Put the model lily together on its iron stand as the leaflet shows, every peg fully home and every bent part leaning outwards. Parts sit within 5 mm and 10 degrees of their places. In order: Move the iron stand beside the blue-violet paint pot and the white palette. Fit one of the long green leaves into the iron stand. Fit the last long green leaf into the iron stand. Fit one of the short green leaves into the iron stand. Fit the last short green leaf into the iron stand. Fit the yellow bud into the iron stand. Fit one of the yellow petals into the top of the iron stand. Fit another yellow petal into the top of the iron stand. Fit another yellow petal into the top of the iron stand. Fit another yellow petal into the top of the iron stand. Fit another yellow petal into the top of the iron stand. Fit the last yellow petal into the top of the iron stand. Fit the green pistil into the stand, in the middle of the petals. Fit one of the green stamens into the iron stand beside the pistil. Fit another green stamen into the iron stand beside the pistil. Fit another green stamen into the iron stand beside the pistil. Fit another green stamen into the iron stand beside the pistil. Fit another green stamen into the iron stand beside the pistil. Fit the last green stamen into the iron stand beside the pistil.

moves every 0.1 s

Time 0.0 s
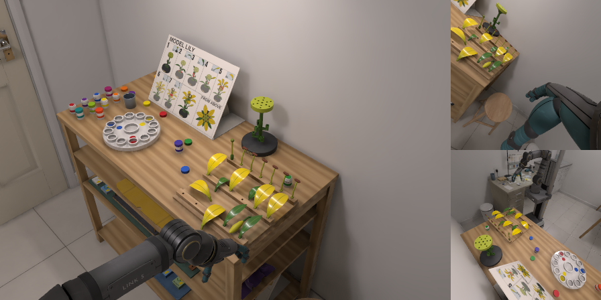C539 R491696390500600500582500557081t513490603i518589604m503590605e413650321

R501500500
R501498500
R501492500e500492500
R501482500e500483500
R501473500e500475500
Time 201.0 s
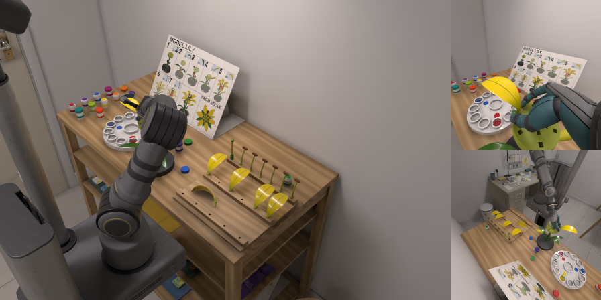C539 R423700542447579529546499589007t521525605i520558605m505529564e459631436

Ri500497500
Ri500497500
Ri499496500
Ri499496500
Ri499497499
Ri499500500
Ri500503500
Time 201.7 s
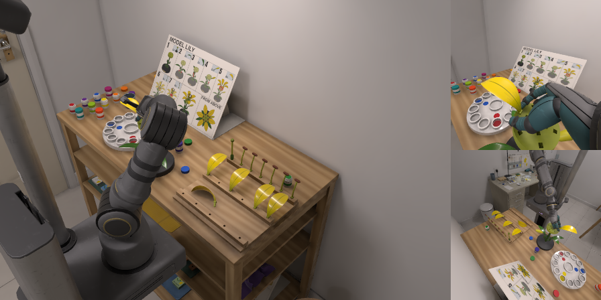C539 R423700542447579529546498589008t520521605i519555606m505529564e459631436

Ri500503500
R501498500
R502495500i500503500
R504492497
R505492493t499502500i499500500
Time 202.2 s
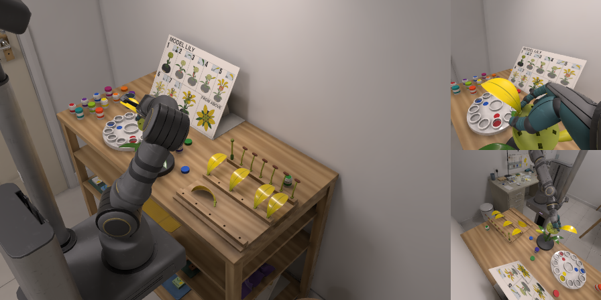C539 R424699542447579529546499589010t520521605i519558605m505529564e461632436

R504494490t499503500i499499500
R501497489t499503500i499498500
R498500491t499502500
R497502494
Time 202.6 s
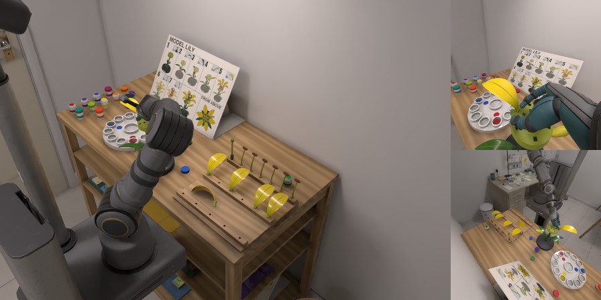C539 R424698539447579529546499589006t519524605i518557605m505529564e462633432

R497503497
hold
R499503499
R499503500i499500500
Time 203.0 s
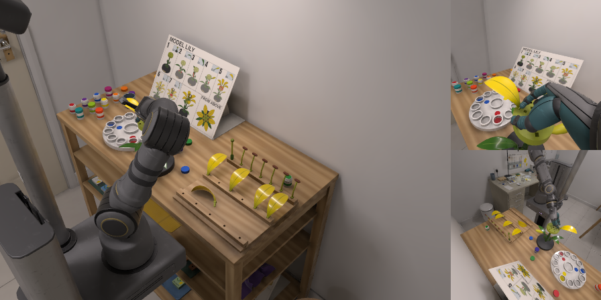C539 R423699538447579529546498589006t518524605i518556605m505529564e460631432

Ri499501500
R500502500
hold
Ri501502501
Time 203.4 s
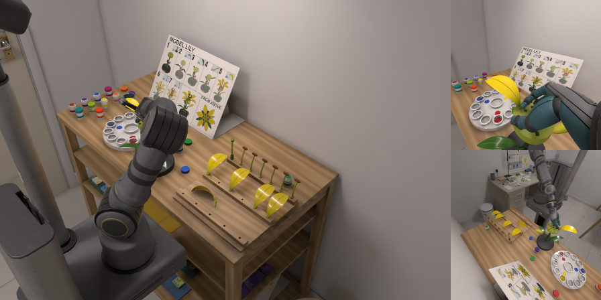C539 R423699538447579529546498589006t518524605i517556605m505529564e460631432

Ri502502501
hold
hold
hold
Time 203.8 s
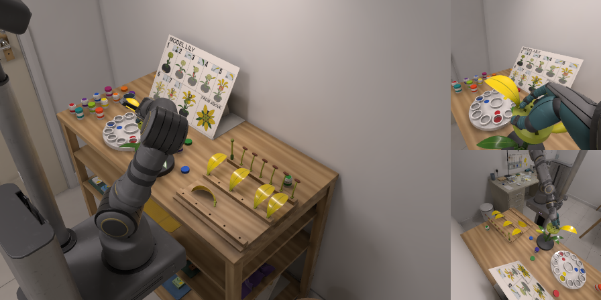C539 R424699538447579529547498588006t518524605i518556605m505529564e460631432

R504493498
R509484496
R516475493501501501500i500501500
R523470490502503502500
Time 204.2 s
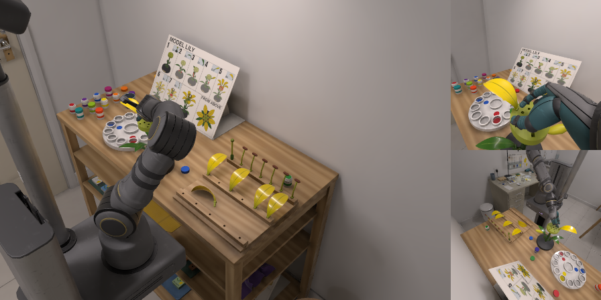C539 R425696537447579529547498588007t518524605i519558606m505529564e465634429

R533471488505507505500
R544474486508511508500e513513458
R558481482512515512500e504510450
R568488479515517515500e495507447
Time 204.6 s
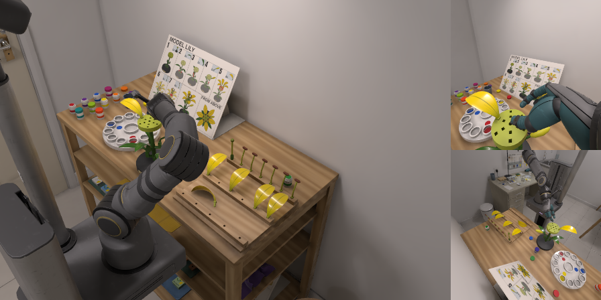C539 R437687533445573540555496583007t518524605i519558606m505529564e471639417

R573494475516517516500e489506449
R575497473517515516500e490509454
R573499472516513515500e512536452
R570500472515510514500e534574450
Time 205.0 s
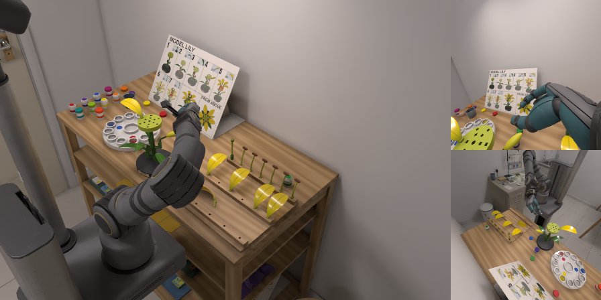C539 R460685526443554562570492571007t518524605i519558606m505529564e469643402

R567503472513507512500e542606451
R563507472512503510500e534624460
R562512469509500508500e518627472
R563516466508496507500e503619485
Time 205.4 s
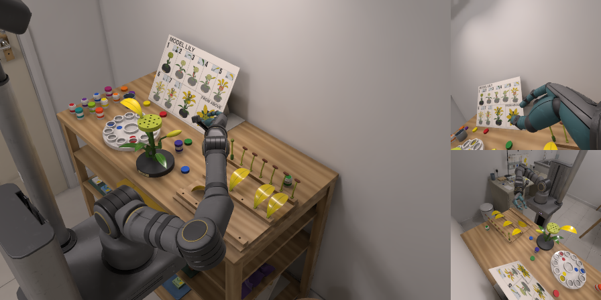C539 R480686517442538572575491566007t518524605i519558606m505529564e480677388

R564521462505493507500
R563526460501490507500
R561531459496489507500
R560535458490488507500
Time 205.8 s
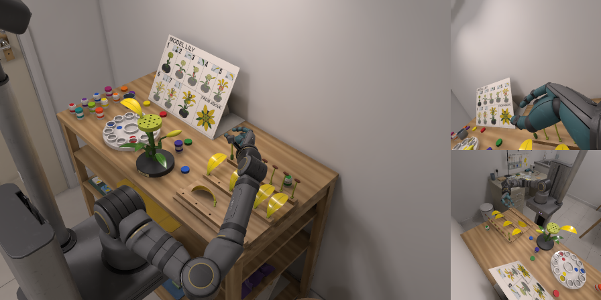C539 R500693504434532568570495571007t518524605i519558606m505529564e478705387

R557538457484489509500
R555540456479490511500
R553541456474492514500
R551540456470495516500
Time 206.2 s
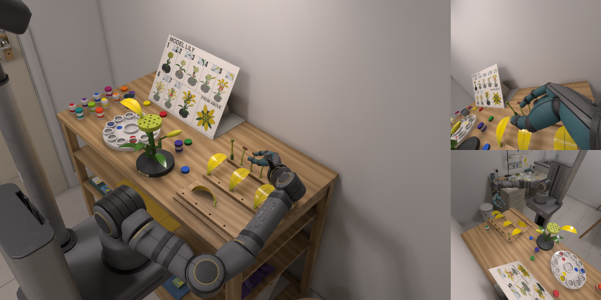C539 R517705490423535554561517577007t518524605i519558606m505529564e482704392

R547538457467497517500
R543535458466500517500
R539531461467502517500
R534526465469503516500
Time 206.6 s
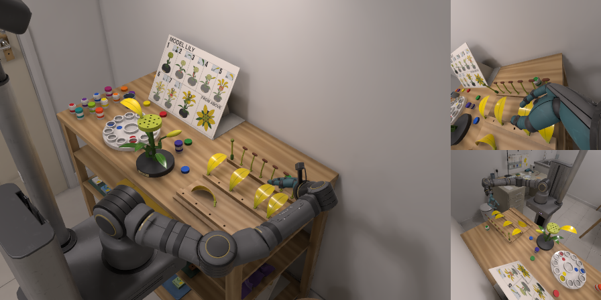C539 R531717476415534540553553566007t518524605i519558606m505529564e488695401

R529522470472504514500
R524519475476504512500
R517513482482503509500
R510507489
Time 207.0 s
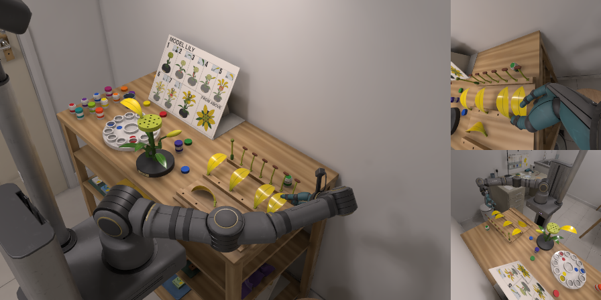C539 R539724467411531535545576548007t518524605i519558606m505529564e493691415

hold
hold
hold
hold
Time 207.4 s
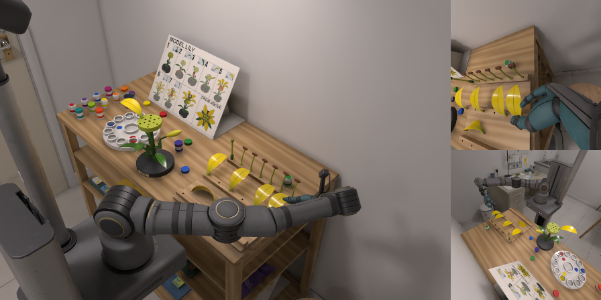C539 R540724466411530534544579544007t518524605i519558606m505529564e493690419

hold
hold
hold
R500499501
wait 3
Rt494500499i500497500m500501504
Ri499497500
Rm500501504
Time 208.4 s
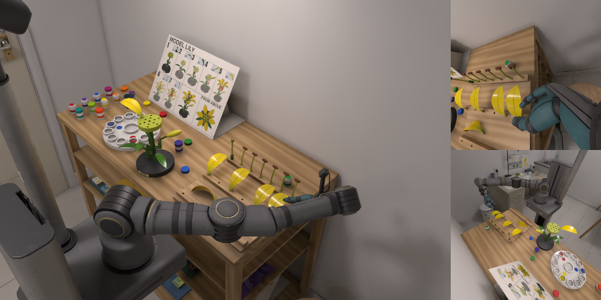C539 R540724466411531534544579544006t514524604i518556606m505529567e493690419

Rm500502504
Rm500502504
Rm500502504
Rm500502504
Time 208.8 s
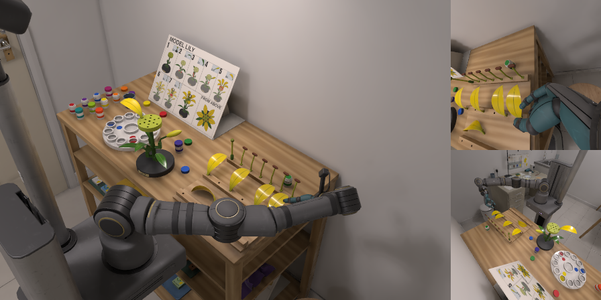C539 R540724466411531534544579544007t513524604i518555606m505531572e493690419

Ri500499500m500502504
Rm500502504
Rm500502504
Rm500502504
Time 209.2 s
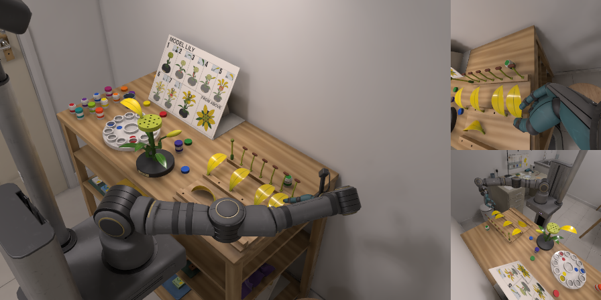C539 R540724466411531534544579544007t513524604i518554606m505534577e493690419

Rm500503504
Rm500503504
Rm500503504
Rm500497500
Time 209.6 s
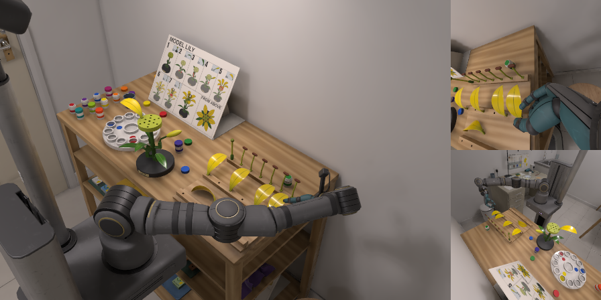C539 R540724466411531534544579544009t513524604i518554606m505537582e493690419

Rm499503504
hold
Rm499503504
Rm499503503
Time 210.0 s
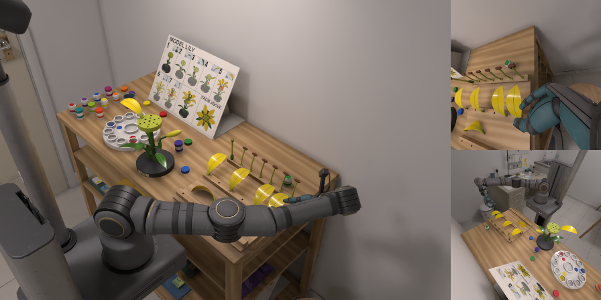C539 R540724466411531534544579544010t513524604i518554606m504540586e493690419

Rm499504503
Rm499504503
Rm500503503
hold
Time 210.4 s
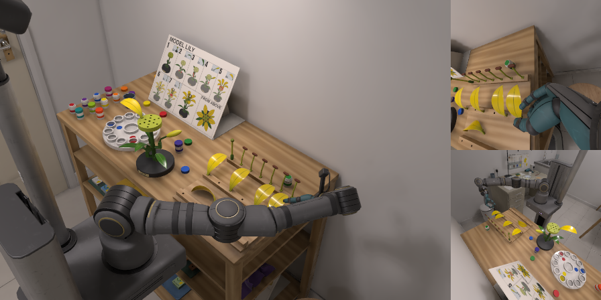C539 R540724466411531534544579544012t512524604i518554606m503544590e493690419

Rm500501502
Rm500501502
hold
Rm500501502
hold
Rm500501502
R500502500m500501502
R500512500m500501502
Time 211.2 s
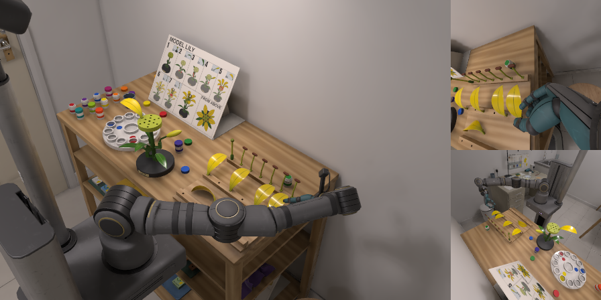C539 R540724466411531534544579544013t513524604i518554606m504546595e493690419

R499524499m500502502
R496530501m500502502
R491530504499501500500m500501502
R486522508m500501502
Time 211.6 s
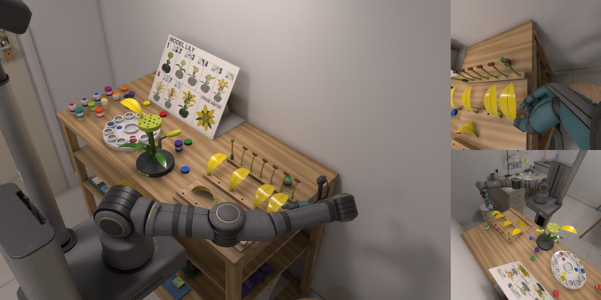C539 R539732466411531534544579544014t513524604i518554606m504548597e493693418

R482515511m500501502
R481508512m500501502
R482505511m500501502
R485503510m500501502
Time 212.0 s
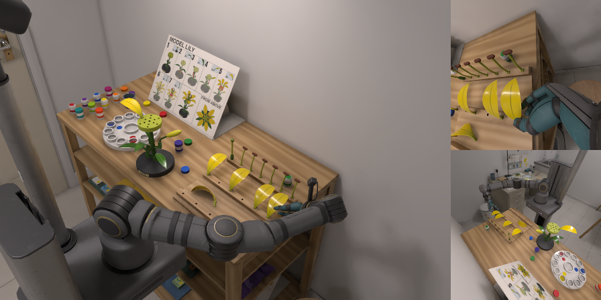C539 R534736470411531534544579543015t512524604i518554606m503549600e491696410

R488501508m500502502
R492501506m500502502
R495500503m500502502
Rm500502502
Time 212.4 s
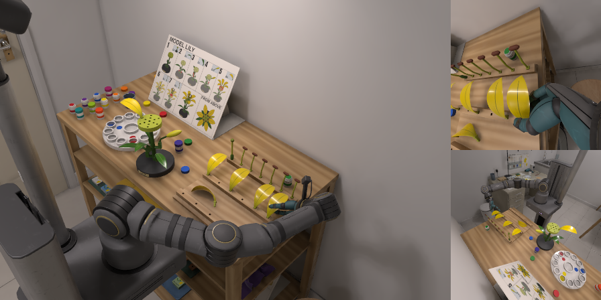C539 R531736472411531534544579543016t512524604i518554606m503552603e490696407

hold
Rm500502502
hold
Rt500505500i500496500m500496500
Rt501510498i501493498m500493497
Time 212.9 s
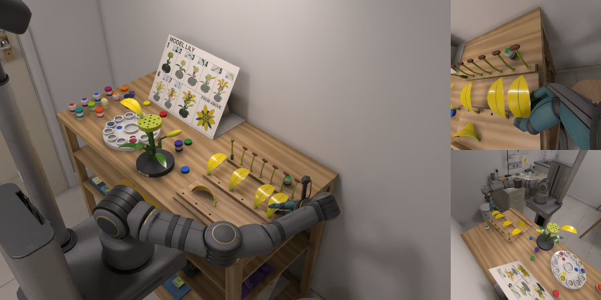C539 R530736472411531534544579543013t513527604i518552606m503552605e490697407

Rt501511497i500493498m500493497
Rt501511497i500493498m500493497
Rt501510497i499493497m501494496
Rt501510496m501494496
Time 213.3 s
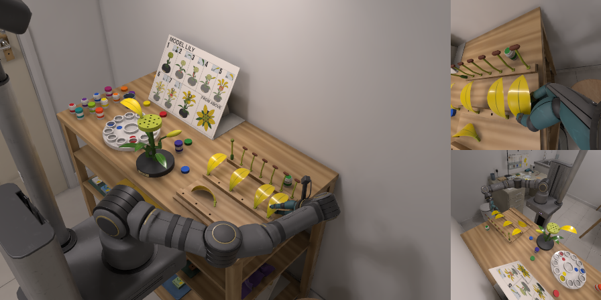C539 R530736472411531534544579543001t513533603i518546604m504547602e490697407

Rt501511496
Rm500495498
hold
Ri500494498
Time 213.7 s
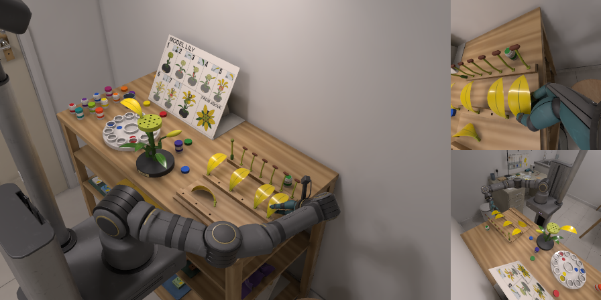C539 R530736472411531534544579543000t513534603i518547604m504547602e490697407

Rt502511496
hold
hold
R499491500501500499500
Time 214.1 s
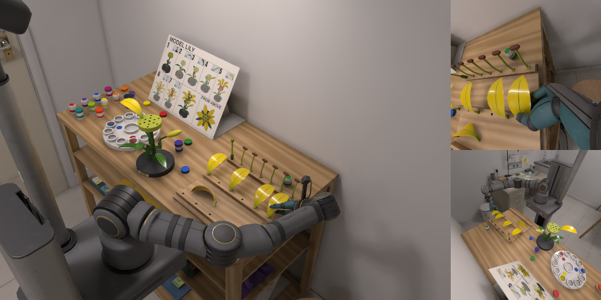C539 R530736472411531534544579543000t513534603i518547604m504547602e490696407

R498482500502499498500
R494471501503497497500
R488465503503494496500
R474462508503488495500
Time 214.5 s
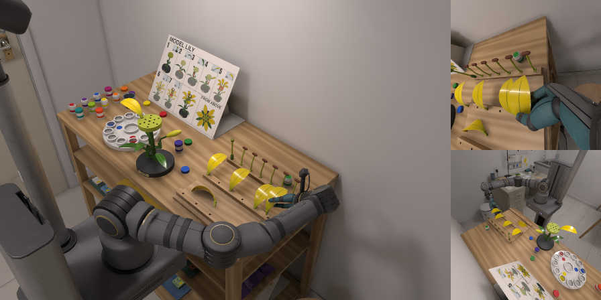C539 R528728472411533532545576547000t514534603i518547604m504546602e490694404

R461460514503483494500
R448461519502477494500
R440461523500474494500
R435462526496474495500
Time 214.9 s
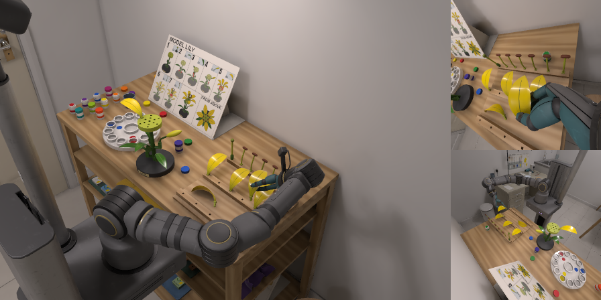C539 R513716477409539511538572558000t514534603i518547604m504546602e489689401

R432463529491475496500
R432465533485478499500
R433468536480481501500
R435470540476485504500
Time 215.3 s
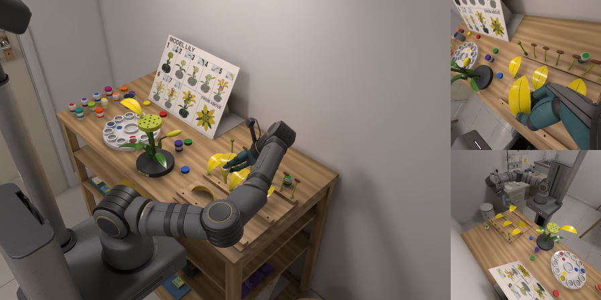C539 R492705487410540483526581553000t514534603i518547604m504546602e491680409

R436471543474488506500
R437473546474490507500
R439475549476492508500
R441477552480494509500
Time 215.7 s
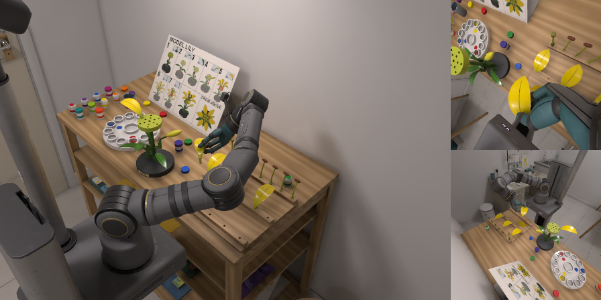C539 R473697501410526464514594531000t514534603i518547604m504546602e492672430

R443478554485496509500
R444480556492497508500
R446481557500497507500
R447482559508497506500
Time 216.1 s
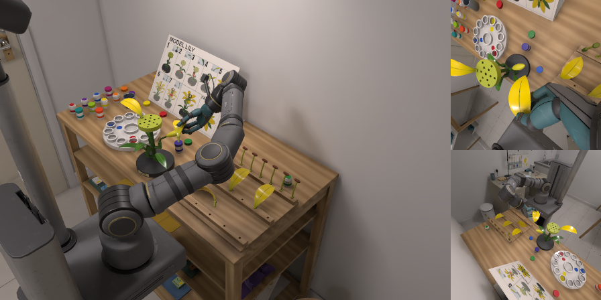C539 R456690519410515459505597524000t514534603i518547604m504546602e486671451

R449482560515497505500
R450482560521497503500
R453483559525496502500
R457485555527497500500
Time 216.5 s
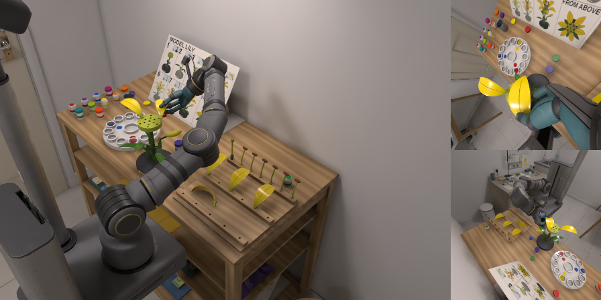C539 R440685538412521458501590543000t514534603i518547604m504546602e477671466

R463488549527497499500
R472494538523498498500
R481500528518498499500
R489508517
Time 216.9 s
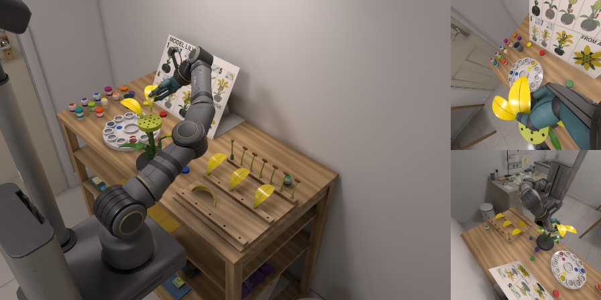C539 R431684550413531461500578563000t514534603i518547604m504546602e469670474

R495513509506500500500
R498511503
hold
hold
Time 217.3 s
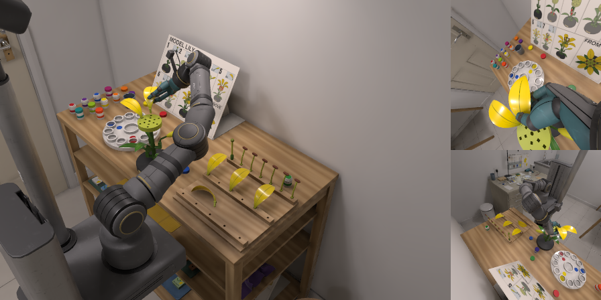C539 R430687552413533462500576565000t514534603i518547604m504546602e470672474

hold
R501500500
hold
hold
R501500499503499501500
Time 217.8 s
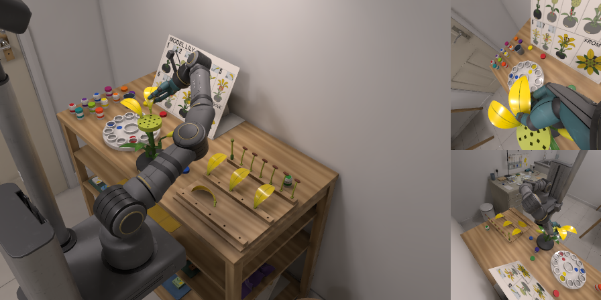C539 R430687552413533463500576565000t514534603i518547604m504546602e470672474

R501500499505499502500
R501501499507498503500
R501501499507498503500
R501502499
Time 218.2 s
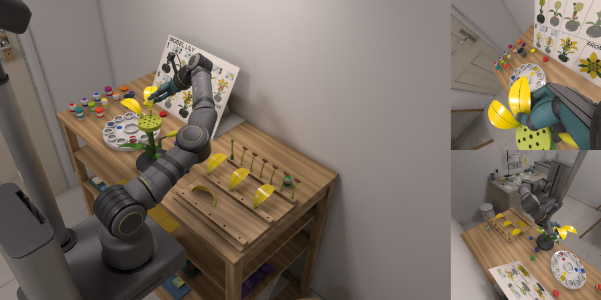C539 R431688552413533463497571570000t514534603i518547604m504546602e472673473

R501503499
R501504499
R501505499
R501505499
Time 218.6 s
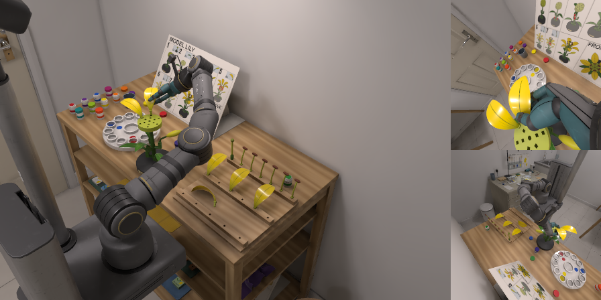C539 R431689552413533463496570571000t514534603i518547604m504546602e473674472

R501504499
R500503499
hold
hold
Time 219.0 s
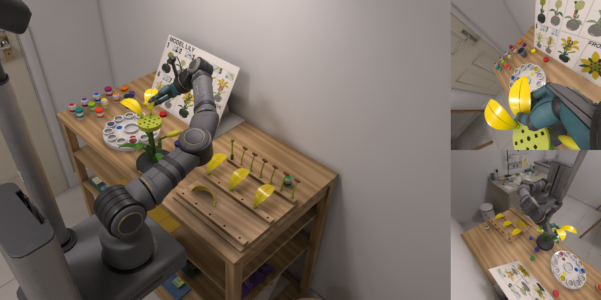C539 R431691552413533463496570571000t514534603i518547604m504546602e473675472

hold
R501499500
hold
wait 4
R501499498
